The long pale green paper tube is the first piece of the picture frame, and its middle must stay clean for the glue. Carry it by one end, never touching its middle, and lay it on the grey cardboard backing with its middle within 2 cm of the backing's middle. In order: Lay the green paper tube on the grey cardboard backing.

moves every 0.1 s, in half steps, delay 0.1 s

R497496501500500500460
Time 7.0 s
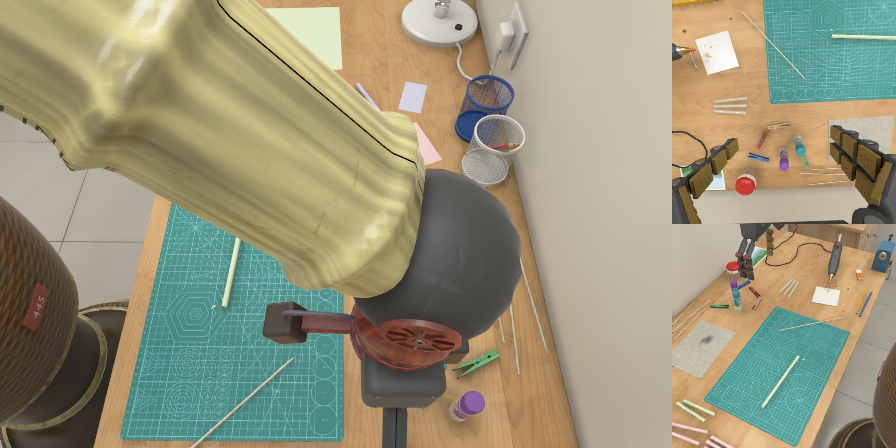C560 R512620278499600500501500600132e430486293

R495498506500504500460
R489500517500508500460
R479506534500518500500
R467510553500528500500
R461514565500534500460
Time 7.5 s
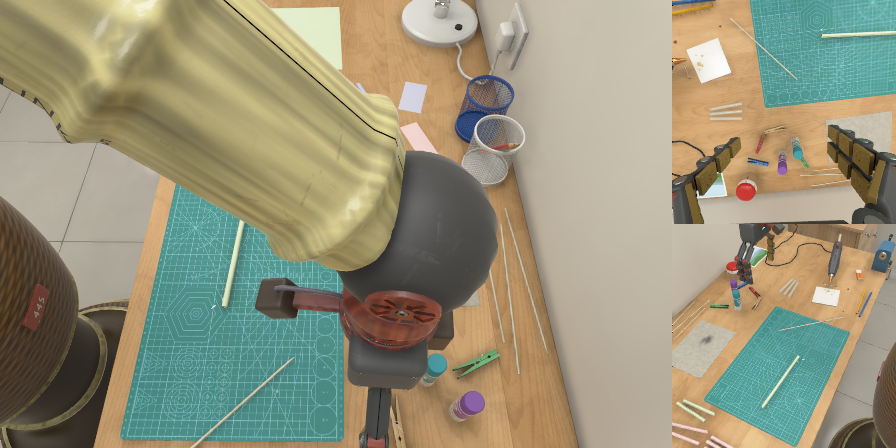C560 R510622282499600500510500599123e430485295

R457516572501536498460
R457518572501538498460
R456518570502540501460
R458518571502538501460
R458518571502538501460
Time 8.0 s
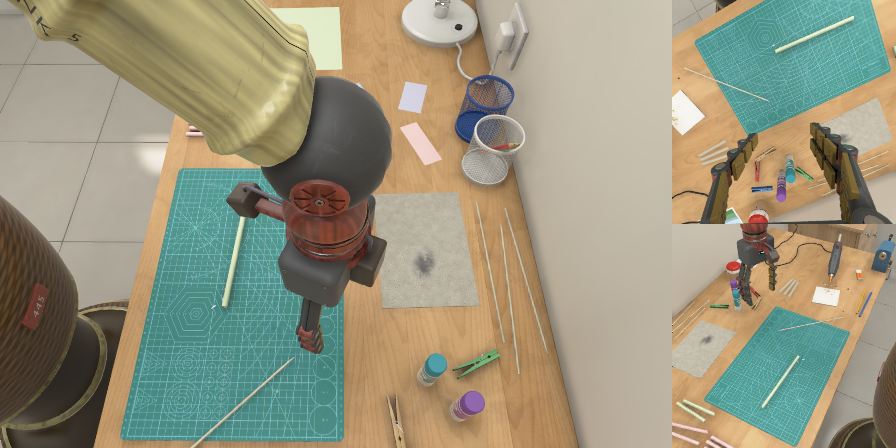C560 R499627301500600500543500590078e425482303

R456518570500538500460
R456518570500538500500
R456522570502538501500
R459522569503540499500
R457522568503540499500
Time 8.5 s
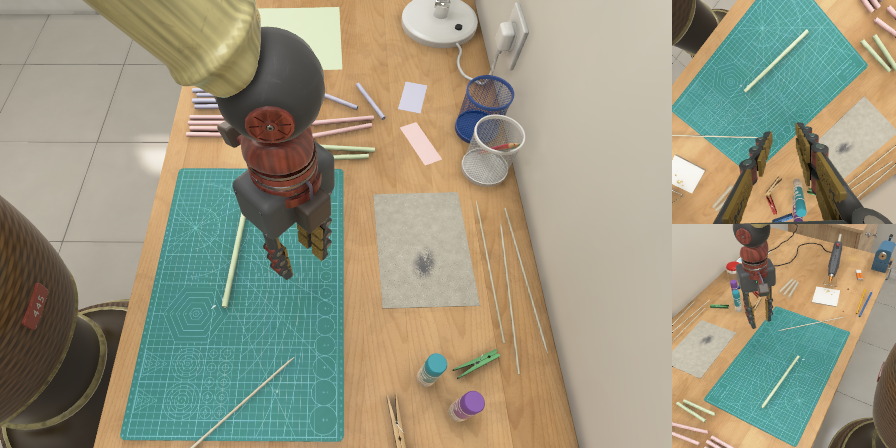C560 R488633320500600499572501570034e423481313

R457522568503538499500
R457524568502538501500
R458526566502538501500
R460526567502540501500
R460526567503540499500
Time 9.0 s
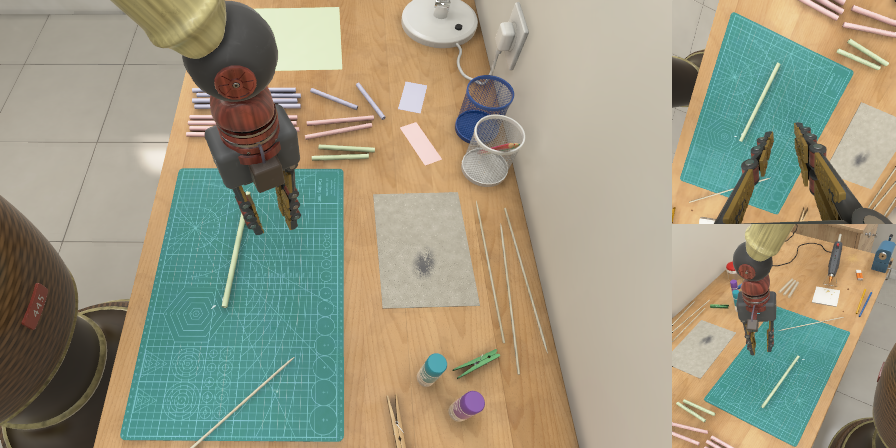C560 R477640338500600500591500541034e421482323

R458528566503538499500
R458530566502538501500
R462532564502538501500
R463534560500538500500
R469530549501530498500
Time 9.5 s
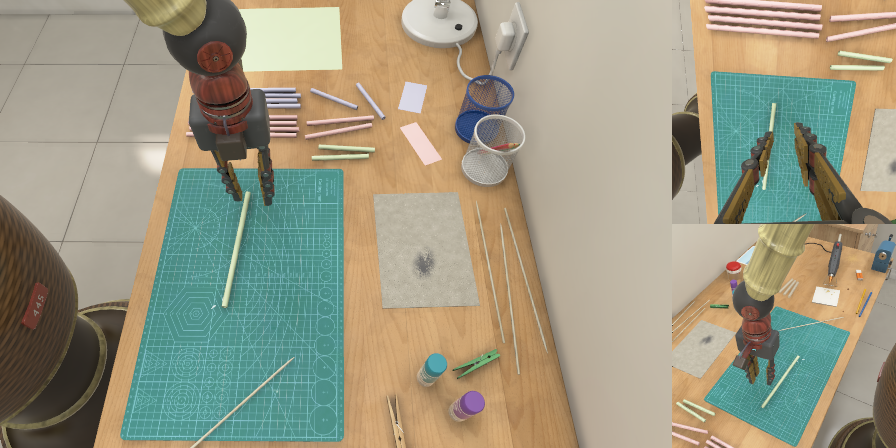C560 R467649355500600499600500507034e421486335

R479520534503520499500
R487508516503512499500
hold
hold
hold
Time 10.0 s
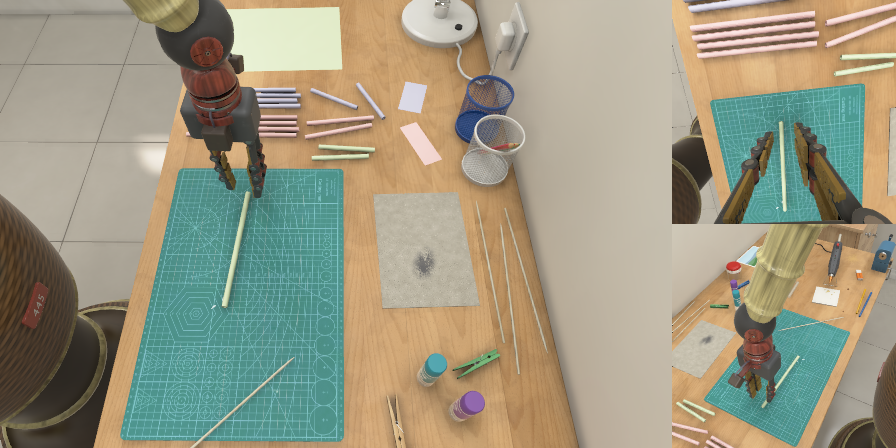C560 R463653362500600500600500493034e420490341

R498498499
hold
hold
R496494498
hold
hold
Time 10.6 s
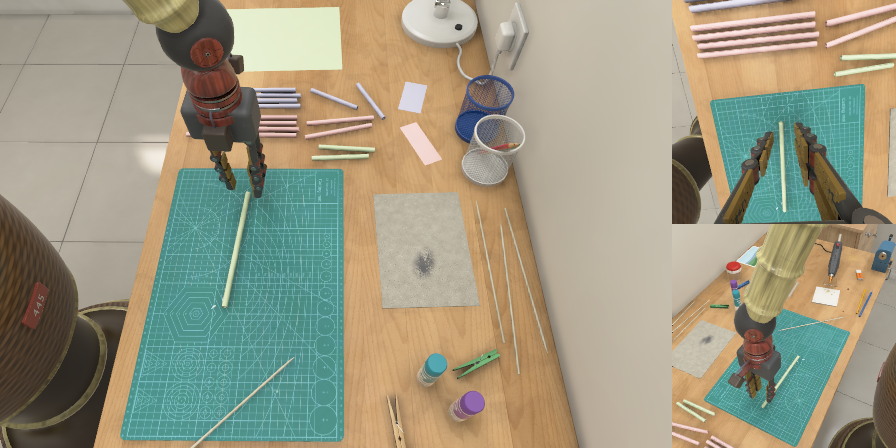C560 R463653362500600500600500493034e420490340

hold
R496506496500500500486
R492518494
R492532494
R493538496502502501500
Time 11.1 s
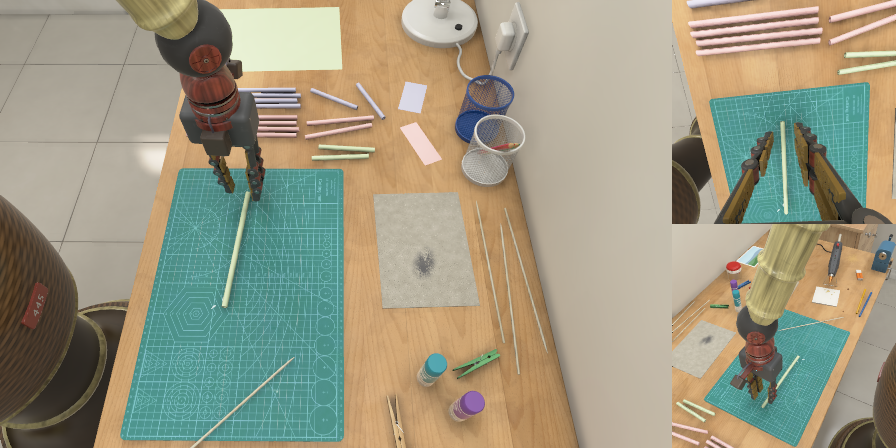C560 R462656361500600500600500493033e421491341

R495534497
R496524498
R499514497
R498508499
R498502499
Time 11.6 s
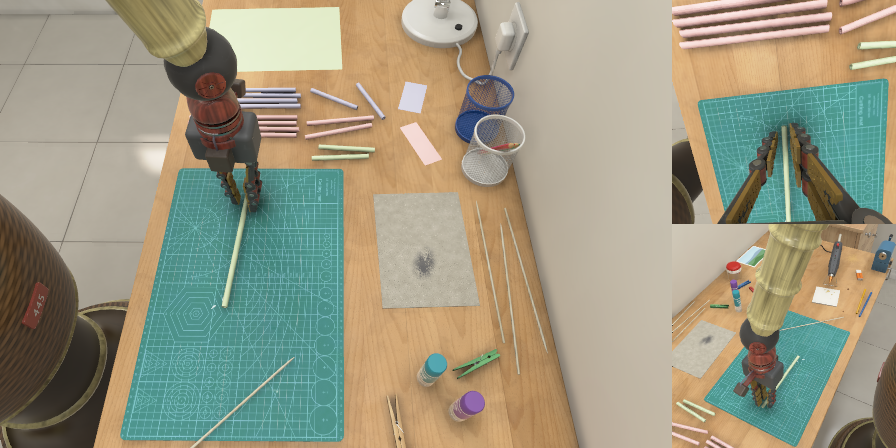C560 R462663361500600500600500492020e425497342

hold
hold
R499496497500500500488
hold
hold
hold
